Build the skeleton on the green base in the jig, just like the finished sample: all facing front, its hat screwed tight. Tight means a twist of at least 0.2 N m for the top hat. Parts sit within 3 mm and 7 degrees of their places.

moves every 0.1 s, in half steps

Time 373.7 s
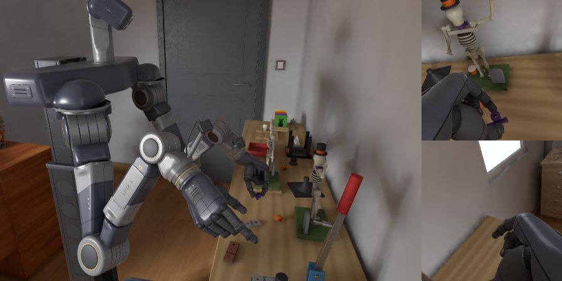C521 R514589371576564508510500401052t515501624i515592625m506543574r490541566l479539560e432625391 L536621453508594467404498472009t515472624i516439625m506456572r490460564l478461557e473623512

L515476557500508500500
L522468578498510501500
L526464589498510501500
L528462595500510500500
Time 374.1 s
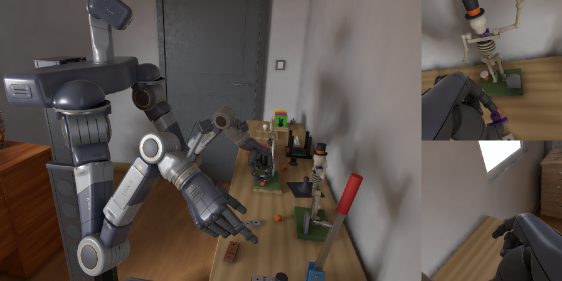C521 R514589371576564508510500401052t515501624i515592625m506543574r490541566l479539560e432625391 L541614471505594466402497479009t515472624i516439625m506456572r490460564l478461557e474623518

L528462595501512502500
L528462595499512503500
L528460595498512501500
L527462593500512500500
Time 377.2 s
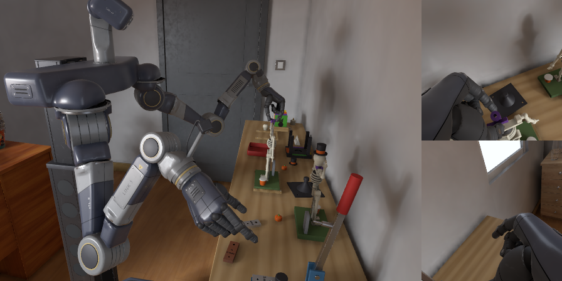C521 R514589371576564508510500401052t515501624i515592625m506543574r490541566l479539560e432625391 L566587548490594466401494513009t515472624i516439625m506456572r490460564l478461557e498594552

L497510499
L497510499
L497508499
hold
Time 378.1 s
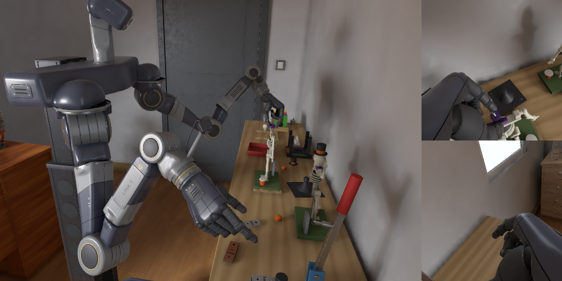C521 R514589371576564508510500401052t515501624i515592625m506543574r490541566l479539560e432625391 L566594548489594467401493513009t515472624i516439625m506456572r490460564l478461557e496599551

L498540501
L498528501
L497518499
L497514499
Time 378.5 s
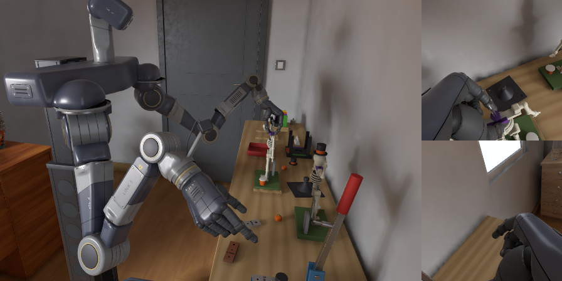C521 R514589371576564508510500401052t515501624i515592625m506543574r490541566l479539560e432625391 L566601548489594467401493513009t515472624i516439625m506456572r490460564l478461557e493603550

L497512499
L498506501
hold
L497500499
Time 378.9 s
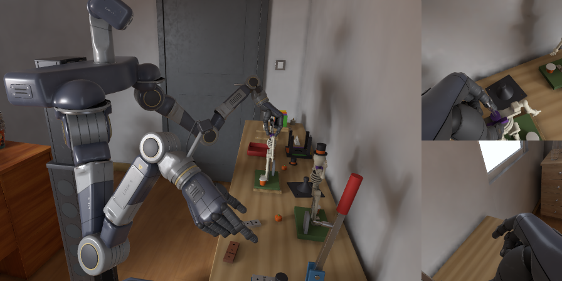C521 R514589371576564508510500401052t515501624i515592625m506543574r490541566l479539560e432625391 L566603548489594467401493513009t515472624i516439625m506456572r490460564l478461557e492604550

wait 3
Rm500500501
Rt500497500i502504500m499501512
Rt500492500i505509500m498511532
Rt500489499i506509500m499540546
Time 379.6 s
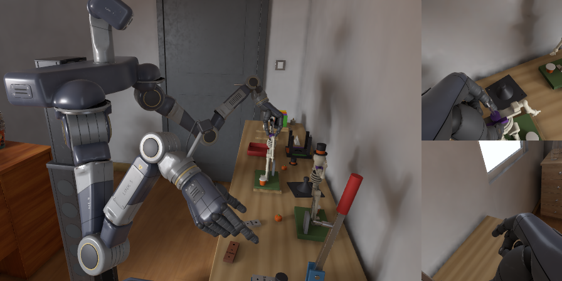C521 R514589371576564508510500401059t515497624i517597625m505544590r490541566l479539560e432625391 L566603548489594467401493513009t515472624i516439625m506456572r490460564l478461557e492604550

Rt500491499i507509499m501559536
Ri504505499m502543516
Rm502525501
Rt500499500m500510499
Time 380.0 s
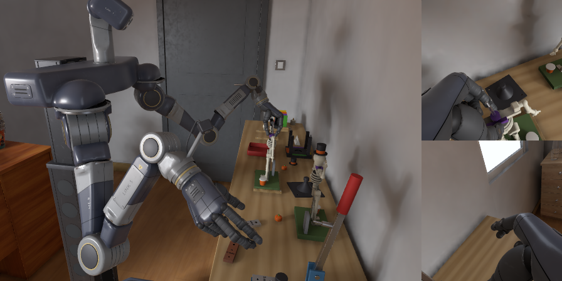C521 R514589371576564508510500401096t515488623i523606624m506601626r490541566l479539560e432625391 L566603548489594467401493513009t515472624i516439625m506456572r490460564l478461557e492604550

hold
R497490499t500508501i500492501m500489500 Lt501499500i500501500
R497474499t500513501i500488501m500488500 Lt499500500i500501500
R498464501t500514501i500487500m500488500 Lt500502500i500498500
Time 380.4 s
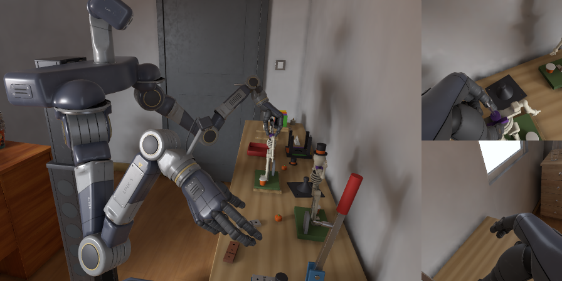C521 R514587371576564508510500401088t515494624i523597626m506596625r490541566l479539560e434623389 L566603548489594467401493513009t515472624i516439626m506457572r490460564l478461557e492604550

R498466501i500488500m500488500 Lt500503500i500497500
R498476501i500489500m500489500 Lt500504500i500495500
Rt500504498i500494500m500495500 Li499493500m500500501l500500501
Rt500499500i500499500 L498486505t500501500r500500501
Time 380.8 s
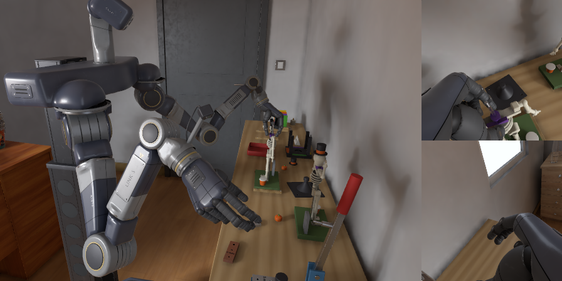C521 R514582371576564508510500401065t515504624i523584625m506584625r490541566l479539560e438619385 L566603548489594467401493513016t514476624i516433626m506457572r490460564l478461558e492604550

Rt500505500i500497500m500496499r500500499l500500499 L501462513m500500502r500500502l500500501
Rt500504500i500498500m500498500r500500501l501500500 L491456519503498501500i500499500l501500501
L468472521504492500500
Rt500501500r500500501 L441500516506486499500
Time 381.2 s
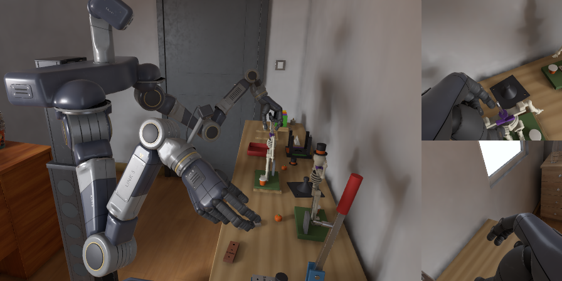C521 R514582371576564508510500401059t515509624i523582625m506582625r490541566l479539559e438619385 L563596552490594468401493510017t514476624i515430626m506457574r490460566l479461559e494601552

Rt500505500i500497500m500497500r500500499l500500499 L419532506509480500500l500500501
Rt500503500i501500500m501500500r500499500l499500500 L410552495512476501500
Ri500501500m500501500 L411560484512476503500
Ri500502500l500500501 L416562479512476503500
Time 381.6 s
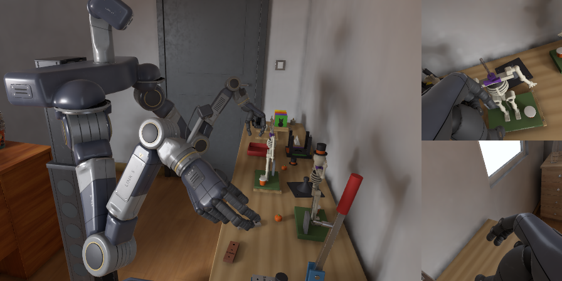C521 R514582371576564508510500401055t515512624i524581625m507582625r490540566l478539559e438619385 L545606552495597475401492493017t514476624i515430626m506457574r490460566l479461560e480617547

Rl501500500 L422560479512478501500
Rr500501500 L432550481510480502500
L447538485507484501500
L467524491504492500500
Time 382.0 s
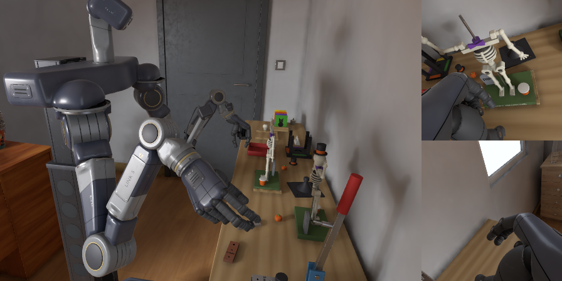C521 R514582371576564508510500401056t515512624i524582625m506582625r490540566l479539560e438619385 L531618548498598481403493477017t514476624i515430626m506457574r490460566l479461560e464628539

L485510496501498502500
hold
hold
hold
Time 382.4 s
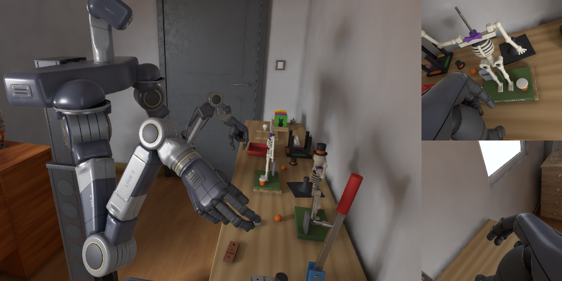C521 R514582371576564508510500401056t515512624i524582625m506582625r490540566l479539560e438619385 L529619547497598482403493476017t514476624i515430626m506457574r490460566l479461560e462629538

hold
L498500501
R497500497
L499502503
hold
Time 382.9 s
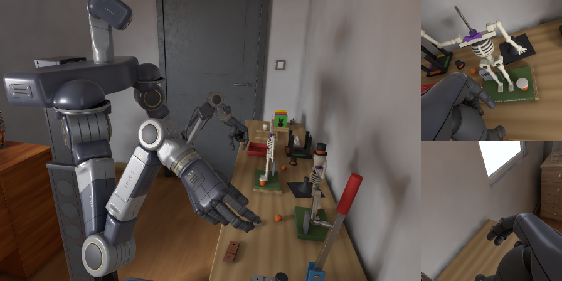C521 R514582371576564508510500401056t515512624i524582625m506582625r490540566l479539560e438619385 L529619548497598482403493476017t514476624i515430626m506457574r490460566l479461560e462629538

hold
hold
B500501500
B501504501
L498498501 B502509502
